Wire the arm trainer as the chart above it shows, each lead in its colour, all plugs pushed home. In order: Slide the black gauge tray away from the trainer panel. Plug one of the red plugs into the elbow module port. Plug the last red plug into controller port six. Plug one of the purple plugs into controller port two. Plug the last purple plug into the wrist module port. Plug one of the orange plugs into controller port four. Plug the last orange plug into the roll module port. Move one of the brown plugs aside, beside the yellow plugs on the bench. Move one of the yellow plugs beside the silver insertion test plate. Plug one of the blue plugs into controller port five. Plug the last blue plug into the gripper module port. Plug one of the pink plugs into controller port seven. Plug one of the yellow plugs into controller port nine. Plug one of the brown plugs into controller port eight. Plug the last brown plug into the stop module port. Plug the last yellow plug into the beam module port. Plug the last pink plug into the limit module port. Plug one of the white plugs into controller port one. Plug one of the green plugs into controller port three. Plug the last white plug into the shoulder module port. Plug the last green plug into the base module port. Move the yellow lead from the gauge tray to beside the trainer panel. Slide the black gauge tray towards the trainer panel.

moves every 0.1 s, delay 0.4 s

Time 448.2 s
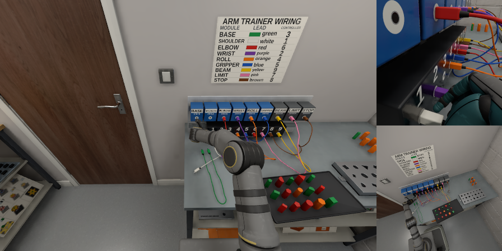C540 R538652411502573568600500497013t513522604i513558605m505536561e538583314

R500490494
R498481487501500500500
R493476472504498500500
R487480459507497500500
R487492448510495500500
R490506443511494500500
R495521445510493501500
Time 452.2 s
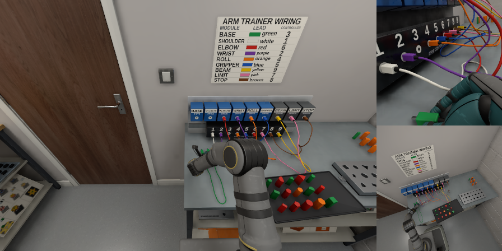C540 R531665389491559580599500511003t514527604i514549605m506536562e536576310

Ri501495499m500500497
Rt500507498i501494498
Rt500508497i501493497m500500497
Rt500510497i501491497
R500498501500500499500t500506498i501495498m500501498
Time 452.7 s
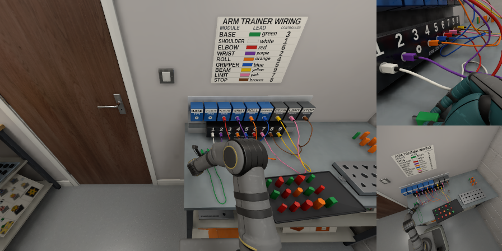C540 R531665389491559580599500511003t514527604i513549605m506537557e536576310

R498490502501500497500
R496480503501500494500
R495473505502500490500m500500501
R496473506503501487500
R499474509503503486500
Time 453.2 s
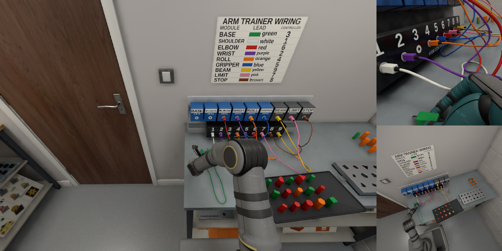C540 R531664389491559580599499511003t513528604i513549605m506537554e535576309

R504474512503505486500
R510473514502507487500
R515474515502509488500
R520477516501511489500
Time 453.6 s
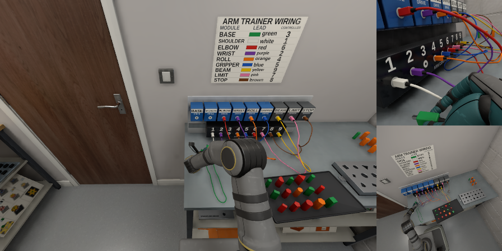C540 R530656391500558582599487510003t513528604i514549605m506537555e533574308

R525481515501512491500
R533488514502513494500
R538495511503513497500
R542503508504512499500
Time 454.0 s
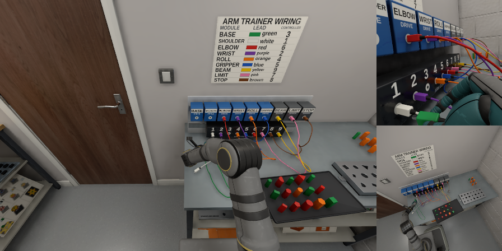C540 R534647395515555582596473501003t513528604i514549605m506537555e531575308

R543508506504509500500
R541512505503504503500
R539514504501500507500
R532514503499496510500
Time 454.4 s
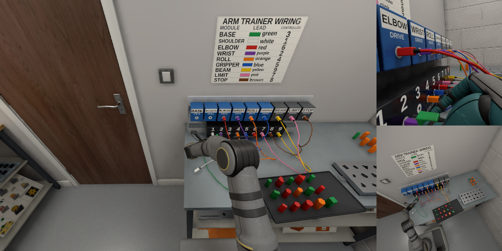C540 R546645399530552580594468486003t513528604i514549605m506537555e532579311

R525512503497494512500
R518510507497493511500
R512507512498494509500
R507505511
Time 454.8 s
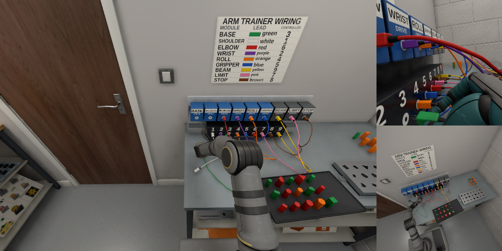C540 R558649401529552580595473483003t513528604i514549605m506537555e537580312

R503502507499498503500
hold
hold
hold
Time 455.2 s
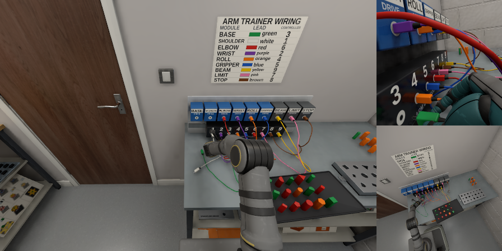C540 R563652404518556581598483490003t513528604i514549605m506537555e542579311

hold
R500500504
R500500507
R500500508
R500500507
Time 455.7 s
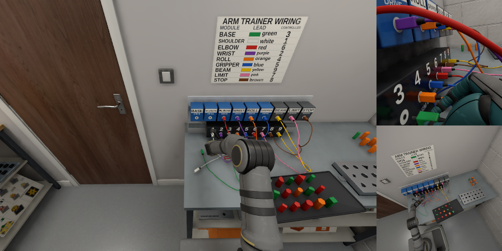C540 R563652404517557580598484491003t513528604i514549605m506537555e542579311

R500500506
R500500506
hold
R500499503500499500500
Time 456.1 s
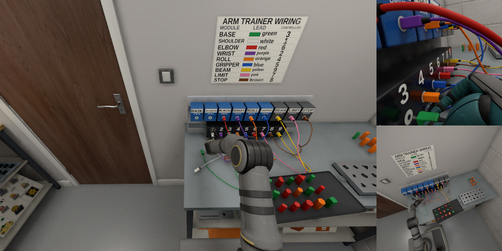C540 R563652406517557580598484491003t513528604i514549605m506537555e542580312

hold
Rt501507498i501492498m500500499
Rt501509498i501491498
Rt501510497i501490497
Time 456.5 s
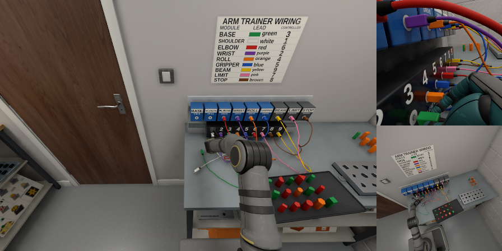C540 R563652408517557580598484491003t513528604i513549605m506537555e542581313

Rt501511497i502488496m500500499
Rt501512496i502487495
Rt502519493i503481492
R501501501t503522491i505478490
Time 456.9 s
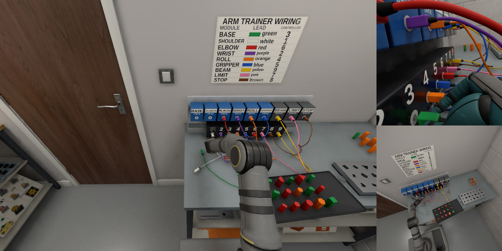C540 R563652408516557580598484491002t513528604i513549605m506537554e542581313

R501501502i503477489
R500502504
R500501505t504519492i504480491
R500501507t504521491i504478490
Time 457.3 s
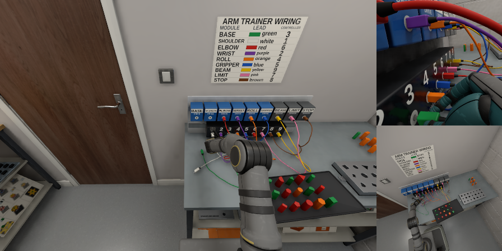C540 R563652408516557580598484491001t513530604i517549606m506537553e542581313

R499501508t504522490i505477489
R499501508
R499501508
R499502509
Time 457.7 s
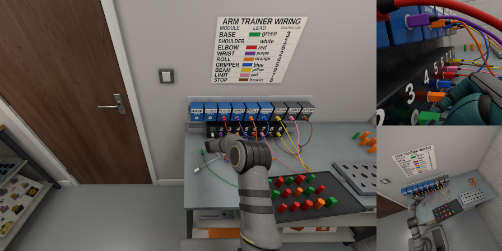C540 R563653409516557580598484491001t513530604i513549605m506537553e542582314

hold
R499501509
hold
hold
